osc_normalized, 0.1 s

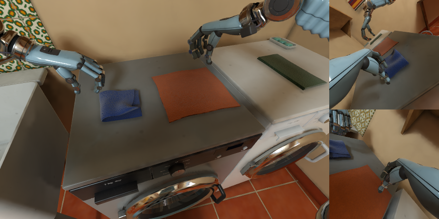R 584 -290 143, 0 0 -100, 92 39 0, 37, tips 16 62 127, 25 116 127, 7 116 127, -11 117 122, -28 119 106. L 607 106 82, 0 0 -100, 7 100 0, 42, tips 16 -60 128, 25 -118 127, 7 -118 128, -11 -119 122, -28 -121 106. Camera 160 -23 392, 66 -20 -72, -29 -96 0

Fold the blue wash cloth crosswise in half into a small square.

[0.000, 0.000, 0.000, 0.000, 0.000, 0.000, 0.30, 0.000, 0.000, 0.000, 0.000, 0.000, 0.000, 0.000, 0.000, 0.000, 0.000, 0.000, 0.000, 0.000, 0.000, 0.000, -0.066, -0.085, -0.007, 0.006, -0.004, 0.000, 0.22, 0.000, 0.000, 0.000, 0.000, 0.000, 0.000, 0.000, 0.000, 0.000, 0.000, 0.000, 0.000, 0.000, 0.000, 0.000]
